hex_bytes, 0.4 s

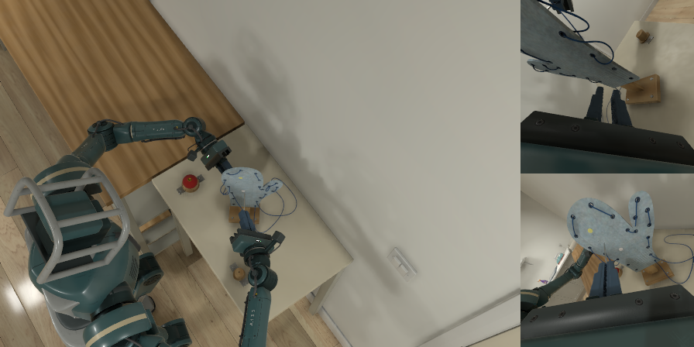R 1 1489 565, -24 28 93, 81 59 3, 2. L -33 1616 732, 60 29 -74, -41 91 2, 15. Base. Camera 1754, 3 91 42, 100 -3 0

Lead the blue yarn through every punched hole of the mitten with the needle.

95376375A82E816720FFF7F482D816800800800DCE800800800
